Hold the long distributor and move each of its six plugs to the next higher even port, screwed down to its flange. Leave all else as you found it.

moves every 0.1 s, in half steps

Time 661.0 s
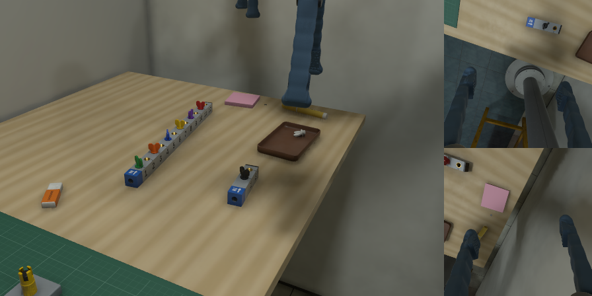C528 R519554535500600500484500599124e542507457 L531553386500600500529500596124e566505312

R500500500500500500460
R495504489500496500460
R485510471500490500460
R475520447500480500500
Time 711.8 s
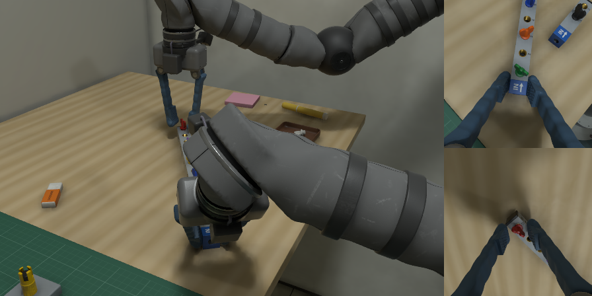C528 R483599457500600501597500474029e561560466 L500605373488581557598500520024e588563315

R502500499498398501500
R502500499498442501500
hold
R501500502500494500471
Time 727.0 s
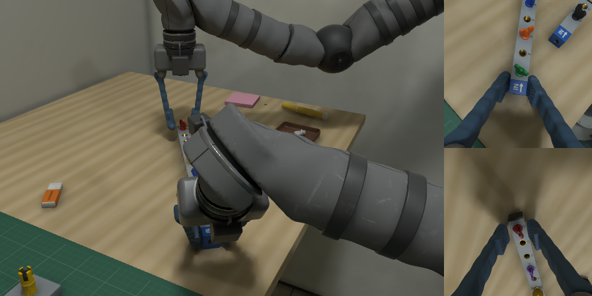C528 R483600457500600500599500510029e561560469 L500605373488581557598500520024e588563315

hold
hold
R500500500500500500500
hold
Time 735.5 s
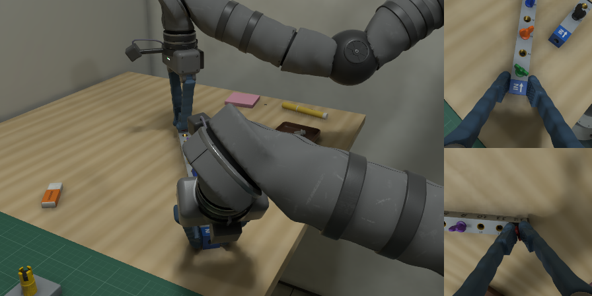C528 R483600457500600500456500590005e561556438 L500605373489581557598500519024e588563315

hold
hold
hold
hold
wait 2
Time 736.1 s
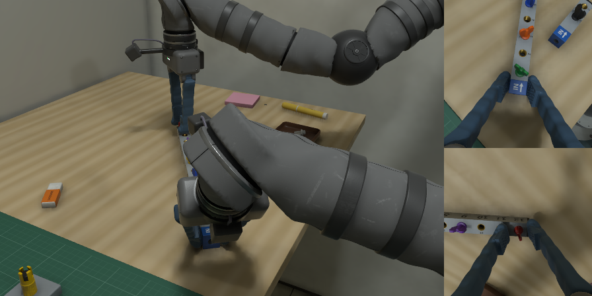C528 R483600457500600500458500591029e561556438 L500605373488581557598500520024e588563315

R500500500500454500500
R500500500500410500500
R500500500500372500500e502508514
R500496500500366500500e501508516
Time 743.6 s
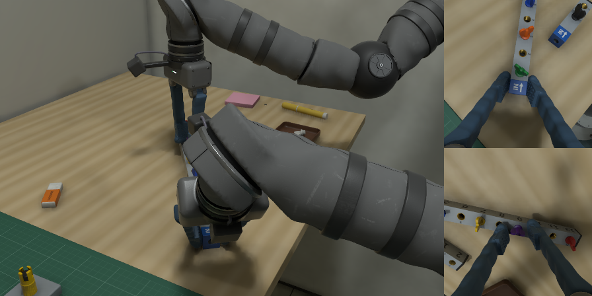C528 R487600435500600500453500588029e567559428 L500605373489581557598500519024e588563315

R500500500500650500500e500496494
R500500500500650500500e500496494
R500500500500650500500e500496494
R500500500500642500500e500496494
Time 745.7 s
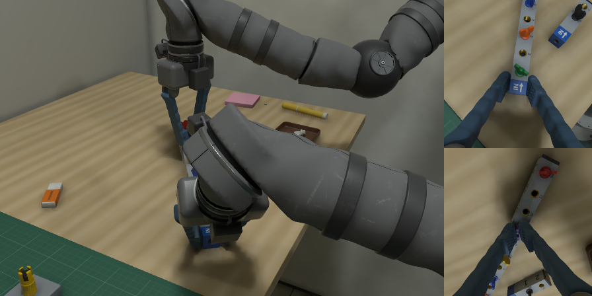C528 R487600435500600500569500572005e567558427 L500605373488581558598500520024e588563315

R500496500500368500500
R500498500500354500500e498504509
R500498500500352500500
R500500500500350500500
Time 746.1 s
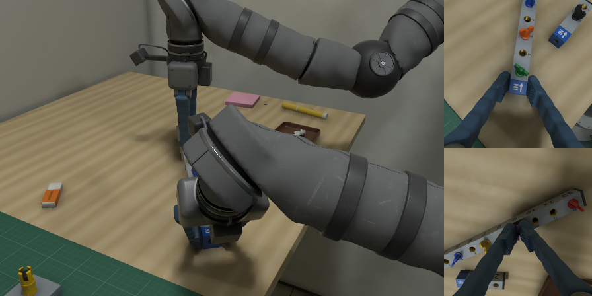C528 R487600435500600500500500600005e567558427 L500605373488581558598500520024e588563315

R500498500500350500500
R500498500500350500500
R501498502500350500500e497504511
R500498500500350500500e498504513
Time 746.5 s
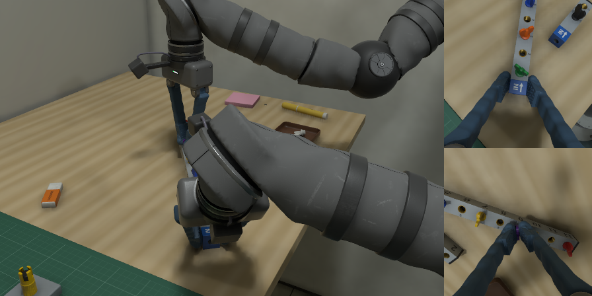C528 R487599435500600500426500567005e567559428 L500605373488581558598500520024e588563315

R500498500500350500500e498506515
R500498500500350500500e499504511
R500498500500350500500e499504511
R500500500500350500500e499504511
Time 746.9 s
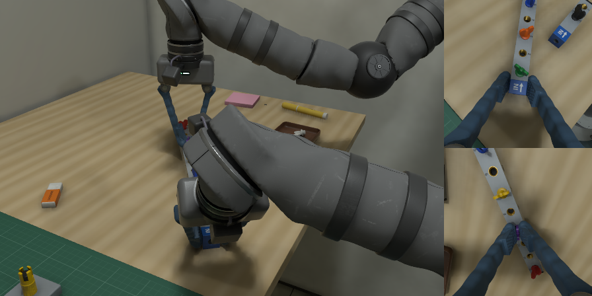C528 R487599435500600500400500490005e567559430 L500605373488581558598500520024e588563315

R500500500500350500500e498506513
R500498500500350500500e498506515
R500498500500350500500e499506517
R500498500500350500500e499506519
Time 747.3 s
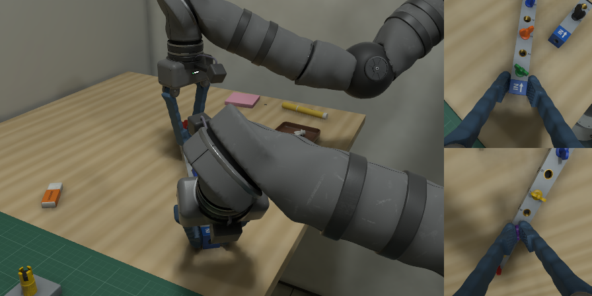C528 R487600435500600500441500420005e567560432 L500605373489581558598500519024e588563315

R500498500500350500500e498508521
R500498500500350500500
R500498500500348500500
R500498500499350498500
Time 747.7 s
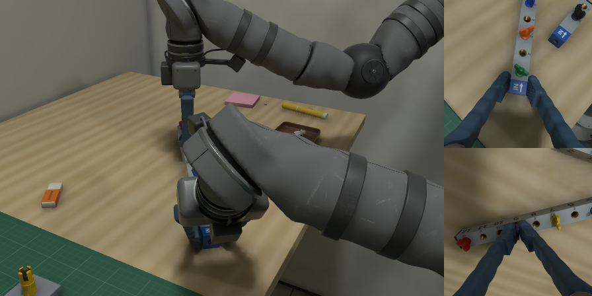C528 R487599435500600501520501402005e566562436 L500605373489581558598500519024e588563315

R500498500499350498500e494508537
R500498500499350498500e494508543
R501498502498350501500e493510550
R501498502498350501500e492508552
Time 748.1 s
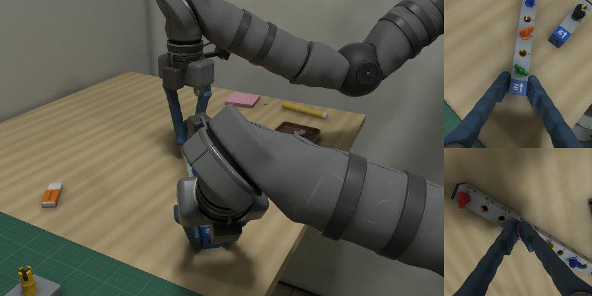C528 R487599435500600501586500449005e565563442 L500605373489581558598500519024e588563315

R501498502500350500500e490504561
R500498500500358500523e485498579
R500500500499396498500e486496568
R501500502499442498500
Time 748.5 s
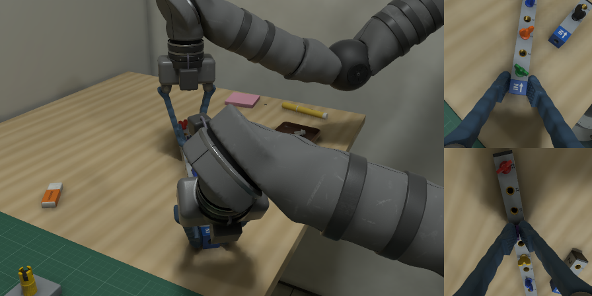C528 R487599435500600500597500525005e564563452 L500605373488581558598500520024e588563315

hold
hold
hold
R500500500500508500500
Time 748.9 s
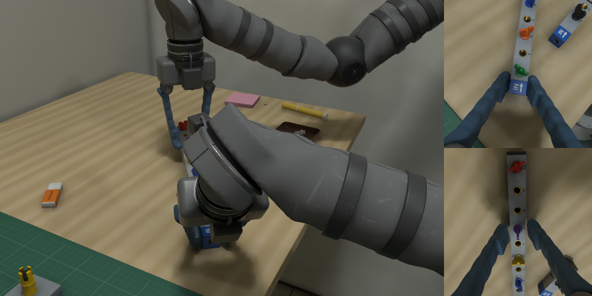C528 R487599435500600500594500534029e563563455 L500605373489581557598500520024e588563315

R500500500500546500500e502502499
R500500500500592500500e506504484
R500500500500628500500
R499500498500644500500
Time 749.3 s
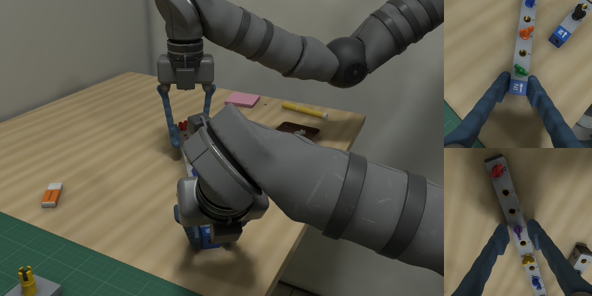C528 R487599435500600500600500496029e564563453 L500605373489581557598500520024e588563315

R501500498500648500500
R502500499500648500500
R502500499502650499500
R500500500502650499500
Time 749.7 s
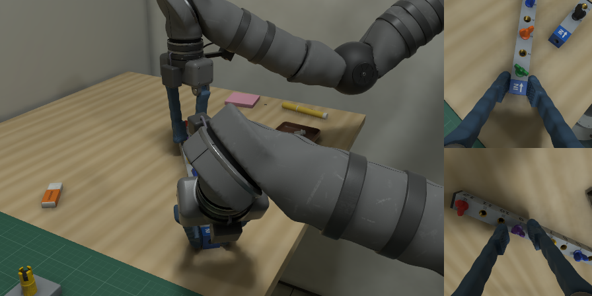C528 R487599435500600499565499424029e565563444 L500605373489581557598500520024e588563315

R500500500502650499500
R500500500502648501500
R500500500502650499500
R500500500502650499500e503492472
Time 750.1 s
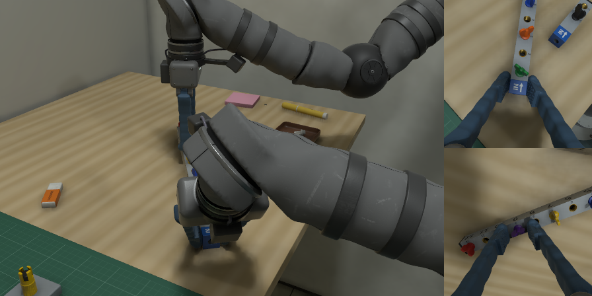C528 R487599435500600499487499401029e566561436 L500605373489581557598500520024e588563315

R500500500502650499500e502492479
R500500500502650499500e501494483
R499500498502650499500e501496489
R500500500500650500500e500498494
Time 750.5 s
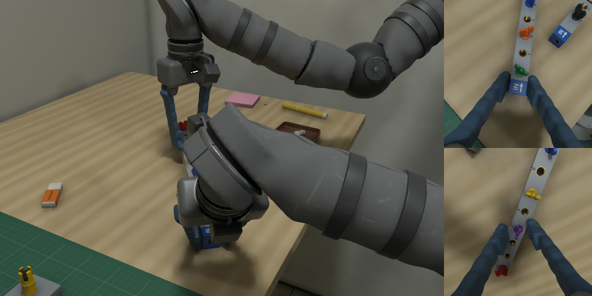C528 R487599435500600500417500444029e567560433 L500605373489581557598500520024e588563315

R499500502500650500500e500498494
R500500500500650500500e501496489
R500500500500650500500e501494487
R499500498500650500500e501494487
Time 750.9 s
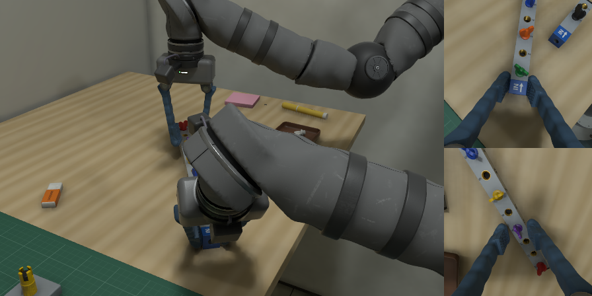C528 R487599435500600500403500524029e567560431 L500605373489581557598500520024e588563315

R500500500500650500500e501494487
R500500500502650499500e501494489
R500500500500650500500
R500500500500650500500
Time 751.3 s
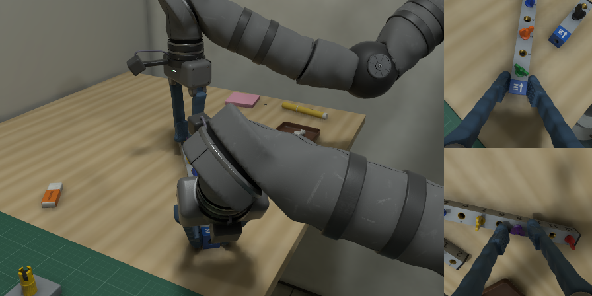C528 R487599435500600500453500588029e567559429 L500605373489581557598500520024e588563315

R500500500500650500500
R500500500500650500500
R500500500500650500500e499496496
R500500500500642500500e500498500
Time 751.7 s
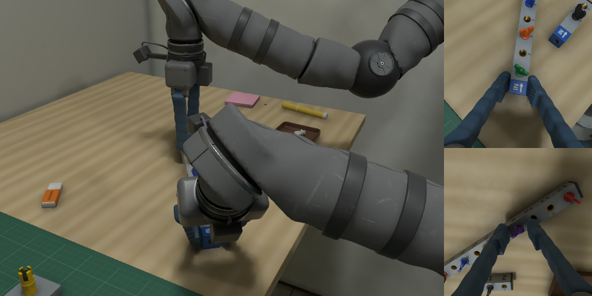C528 R487599435500600500534500594029e567558427 L500605373489581557598500520024e588563315

R500500500500604500500
hold
R500500500500522500500
R500500500500506500471
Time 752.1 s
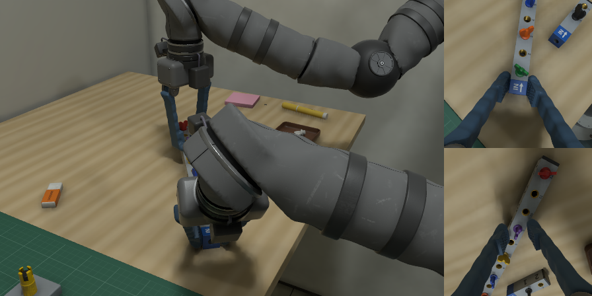C528 R487599435500600500572500570029e567558427 L500605373489581557598500520024e588563315

hold
hold
hold
hold
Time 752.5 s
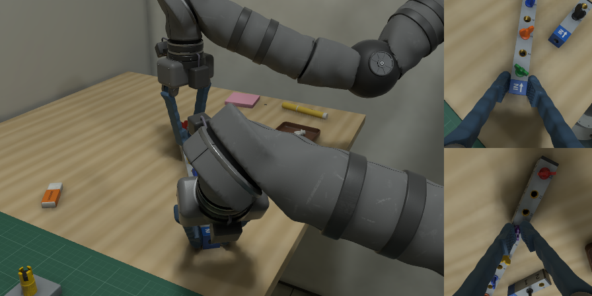C528 R487599435500600500572500569005e567558427 L500605373489581557598500519024e588563315

hold
hold
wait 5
R500500500500454500500
R500500500500410500500
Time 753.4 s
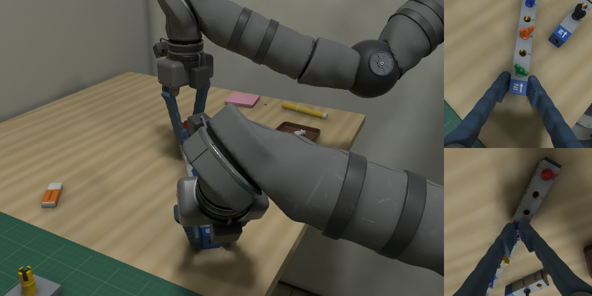C528 R487599435500600500564500577004e567558427 L500605373489581557598500519024e588563315

R500500500500372500500
R500500500500360500500e500504508
R500500500500358500500e499506511
R500500500500356500500e499506513
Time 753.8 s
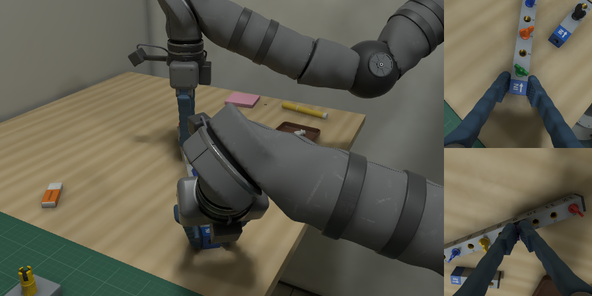C528 R487599435500600500493500600004e567559428 L500605373489581557598500519024e588563315

R500500500500356500500e499504511
R500500500500356500500e498504509
R500500500500356500500e499504511
R500500500500356500500e499504511
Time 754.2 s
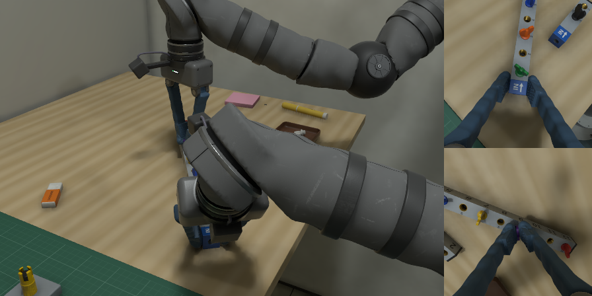C528 R487599435500600500424500564004e567559430 L500605373489581557598500520024e588563315

R500500500500356500500e499506513
R500500500500356500500e499506513
R500500500500356500500e498506515
R501500502500356500500e499506517
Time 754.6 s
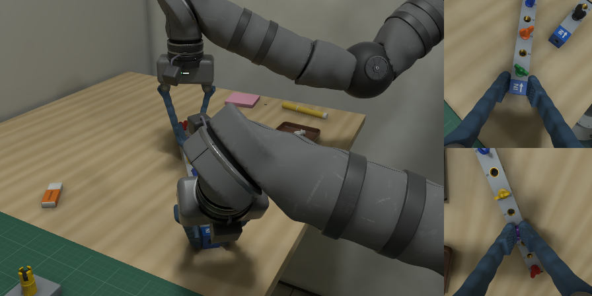C528 R487599435500600500401500490004e567560432 L500605373488581557598500520024e588563315

R501500502500356500500e499506519
R501500502500354500500e498508521
R500500500500354500500e498508523
R500500500500356500500e497508526
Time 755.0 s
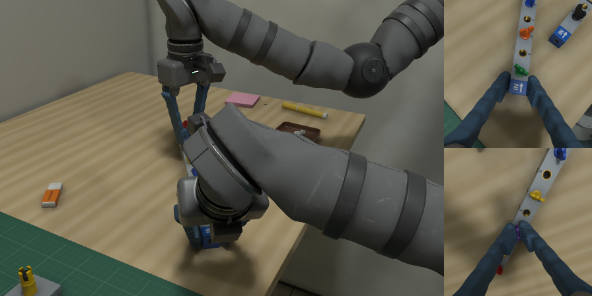C528 R487599435500600500439500421004e566561435 L500605373488581557598500520024e588563315

R500500500500356500500e498508530
R500500500500356500500e497508532
R500500500500356500500e496508538
R500500500500356500500
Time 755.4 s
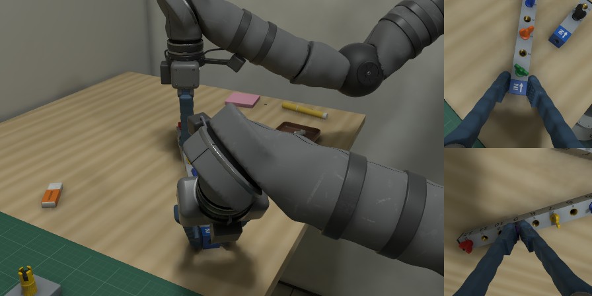C528 R487599435500600500514500401004e566562440 L500605373488581557598500520024e588563315

R500500500500356500500
R500500500500356500500
R500500500500356500500
R500500500499356498500
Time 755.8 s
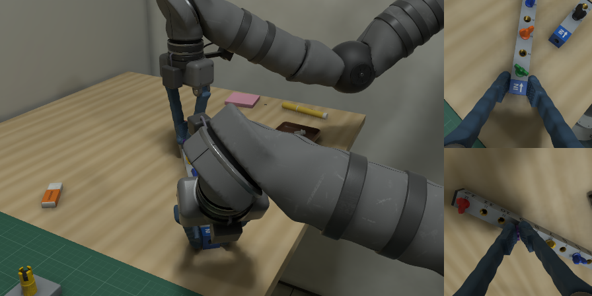C528 R487599435500600501581501442004e565563447 L500605373488581557598500520024e588563315

R500500500499356498500
R500500500499356498500
R500500500500356500500e486490568
R502500499500362500523e487486570
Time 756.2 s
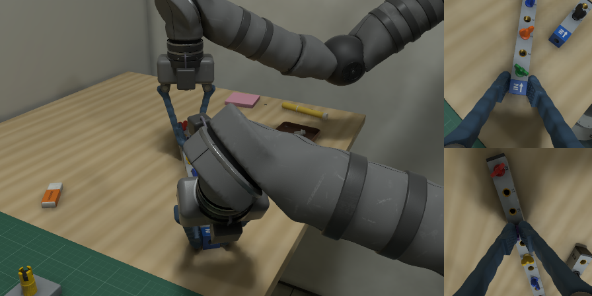C528 R487599435500600501598500519004e563562456 L500605373488581557598500520024e588563315

R502500501500400500500e489488555
R502500499498444499500
hold
hold
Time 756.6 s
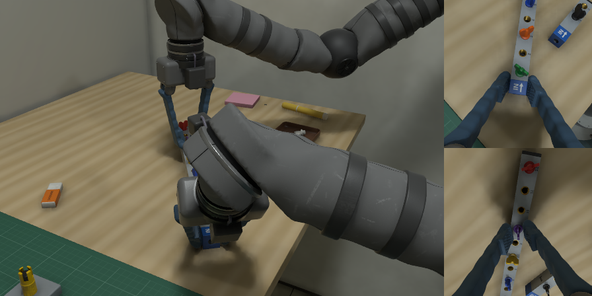C528 R487599435500600500586500551028e561561463 L500605373489581557598500519024e588563315

R501500502500500500500
R501500502500508500500
R501500502500548500500
R500500500500592500500
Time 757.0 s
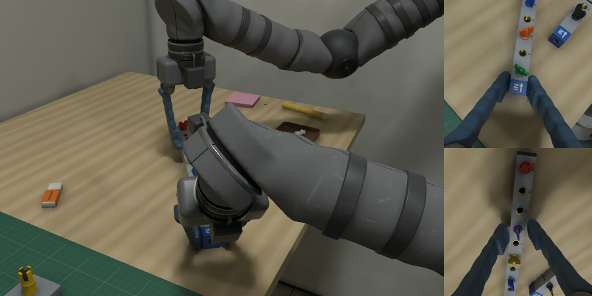C528 R487599435500600500592500540029e562561462 L500605373489581557598500519024e588563315

R499500498500628500500
R500500500502644499500
R500502500502648499500
R500502500502650499500
